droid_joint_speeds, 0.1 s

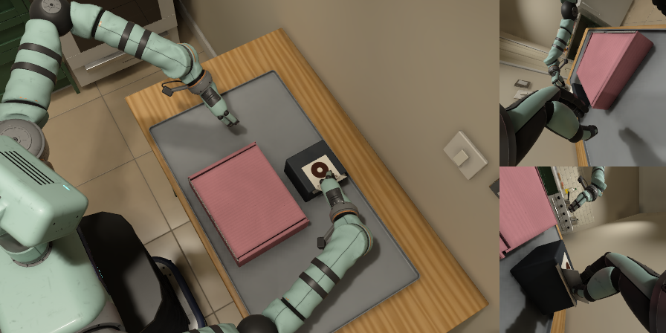R joints 56 24 -17 58 112 -67 -73, 665 -76 99, 49 42 -76, -1 88 47, 0, tips 13 32 104, 18 41 105, 4 41 105. L joints 89 79 -94 107 129 -29 -60, 525 204 126, 40 -4 -92, -9 99 -8, 26, tips 13 -20 104, 17 -58 105, 4 -58 105. Torso joints 249. Base. Camera 247 -360 1192, 22 35 -91, 87 -50 1

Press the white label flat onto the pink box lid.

[0.06, 0.09, -0.01, 0.12, 0.01, -0.05, 0.20, 1.00, 0.000, 0.000, 0.000, 0.000, 0.000, 0.000, 0.000, 0.000, 0.000, 0.00, 0.00, 0.00, 0.00, 0.00, 0.00, 0.00, 0.67, 0.000, 0.000, 0.000, 0.000, 0.000, 0.000, 0.000, 0.000, 0.000, 0.000, 0.000, 0.000, 0.00]
